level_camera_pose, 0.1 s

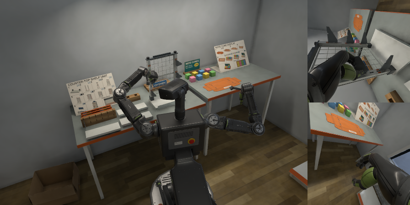R 637 931 1417, 3 100 7, 36 -8 93, 42, tips 15 18 124, 24 75 125, 6 75 125, -10 40 66, -21 39 59. L -72 808 1632, -21 78 60, -94 0 -33, 0, tips 15 -40 124, 24 -54 125, 6 -53 126, -10 -43 56, -22 -42 51. Base. Camera 1798, -4 53 85, 100 7 0
R659733604503600507536492593042t500500500i500500500m500500500r500500500l500500500 L482702658479578560406500467000t500500500i500500500m500500500r500500500l500500500 B500500500

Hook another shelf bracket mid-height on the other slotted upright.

R659733604503600508536492593042t500499500m500501500 L483702658t500487496i499505498m499506497r500501500l501501500
